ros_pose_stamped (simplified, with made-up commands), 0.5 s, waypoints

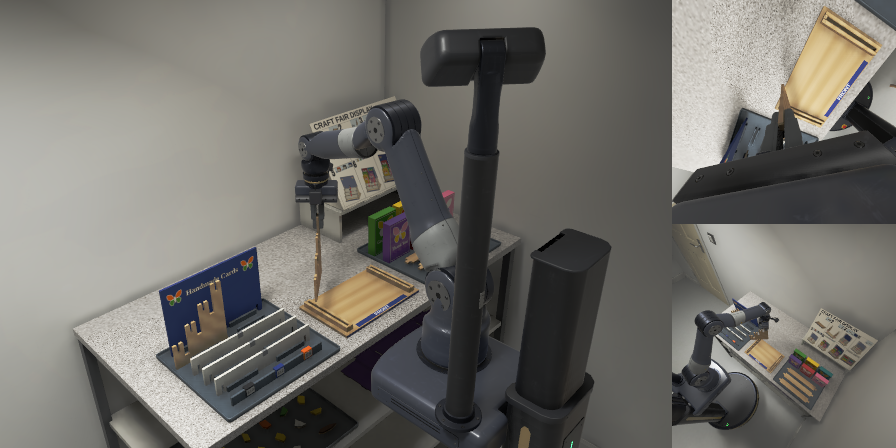R 579 -81 1035, -1 1 -100, -75 -67 0, 6. Base. Camera -537 931 1821, 64 -62 -46, -70 -71 -2
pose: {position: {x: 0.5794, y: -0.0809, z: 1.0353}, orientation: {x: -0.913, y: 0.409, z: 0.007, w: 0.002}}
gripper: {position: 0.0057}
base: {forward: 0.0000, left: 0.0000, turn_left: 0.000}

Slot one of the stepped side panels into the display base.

pose: {position: {x: 0.5509, y: -0.2121, z: 1.0166}, orientation: {x: -0.990, y: 0.137, z: 0.012, w: 0.001}}
gripper: {position: 0.0000}
base: {forward: 0.0000, left: 0.0000, turn_left: -0.001}
